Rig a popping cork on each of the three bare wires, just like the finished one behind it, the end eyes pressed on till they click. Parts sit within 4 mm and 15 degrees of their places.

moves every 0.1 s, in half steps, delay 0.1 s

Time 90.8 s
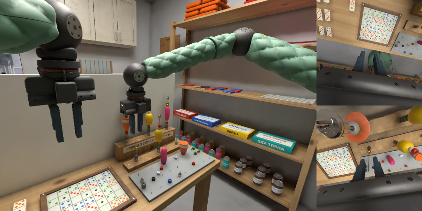C514 R480564387500600500577500563022e595470427 L453540325500600500578500563024e437501201

hold
hold
hold
R501478499
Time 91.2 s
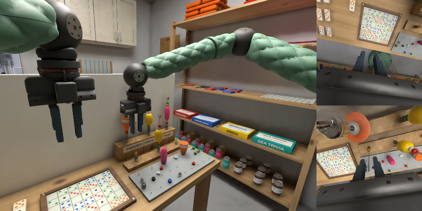C514 R480564387500600500577500563022e595470427 L453540325500600500578500563024e437501201

R503456500
R503438500
R504434499e501482489
R510442496
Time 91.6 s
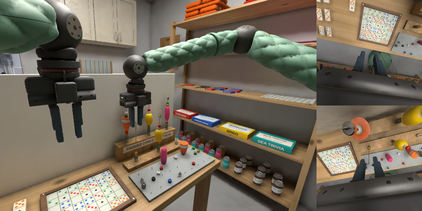C514 R480554387500600500577500563022e597466426 L453540325500600500578500563024e437501201

R520456492500502500500
R542480486500510500500
R560496480500516500500
R573522477500520500500e529488508
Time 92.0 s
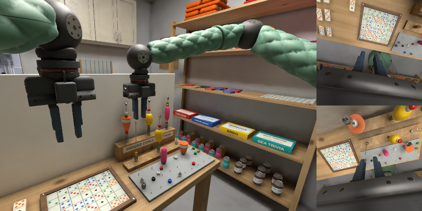C514 R487549385500600500581500559022e603462427 L453540325500600500578500563024e437501201

R576544474500522500500e524492508
R571568474500526500500e514504509
R558584477500526500500e498518510
R545598484500526500500e484528509
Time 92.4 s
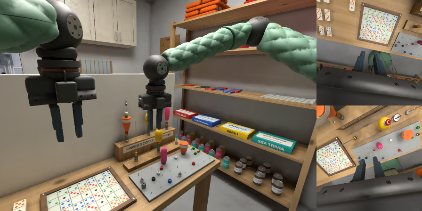C514 R501562379500600500590500544022e608460428 L453540325500600500578500563024e437501201

R533600489500526500500e473532509
R523592493499524499500e467534506
R514576495500520500500
R509560498500514500500
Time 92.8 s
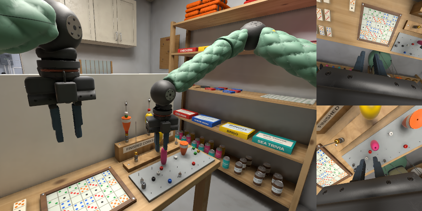C514 R505581378500600500596500528022e604465429 L453540325500600500578500563024e437501201

R504546499500508500500
R503532500
R503520500
R503508500
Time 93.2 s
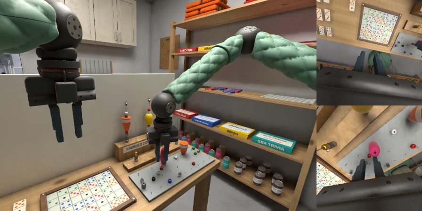C514 R506589378501600500597499525022e601469430 L453540325500600500578500563024e437501201

hold
hold
hold
R503510497
R503526497e477518499
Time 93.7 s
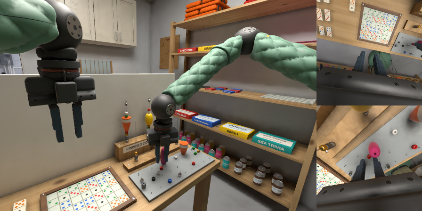C514 R506590378500600500597500525022e601469430 L453540325500600500578500563024e437501201

R503534497
R501530499
R501524499
R503516500
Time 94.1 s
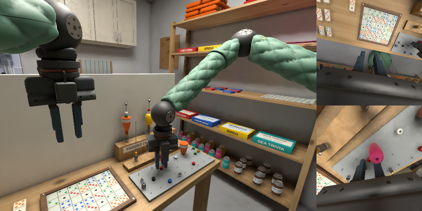C514 R505597377501600500597499525022e598472430 L453540325500600500578500563024e437501201

hold
R504500499
hold
R501498499500500500478
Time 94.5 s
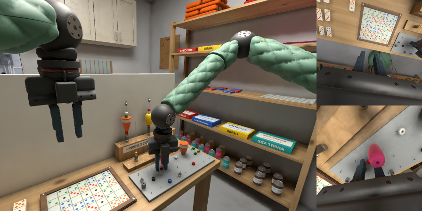C514 R506598377500600500597500525022e597473430 L453540325500600500578500563024e437501201

hold
hold
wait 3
R503482500
R503464500
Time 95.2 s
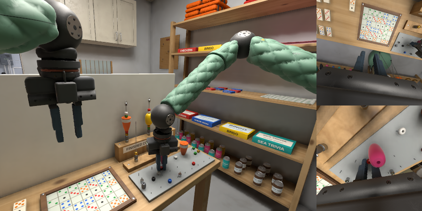C514 R506598377501600500597499525012e598473430 L453540325500600500578500563024e437501201

R503442500e517478498
R504426499e520472495
R501406499500496500500e524468494
R497392500500492500500e529468496
